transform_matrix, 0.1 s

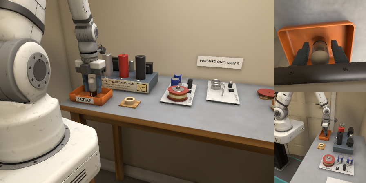R 432 153 42, -1 0 -100, 16 -99 0, 46. Camera -131 -380 356, 79 46 -40, 49 -87 -2
matrix: 0.986 0.165 -0.005 0.432 0.165 -0.986 -0.001 0.153 -0.005 0.000 -1.000 0.042; gripper: 0.046

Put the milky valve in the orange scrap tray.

matrix: 0.986 0.165 -0.004 0.432 0.165 -0.986 0.000 0.153 -0.004 0.000 -1.000 0.046
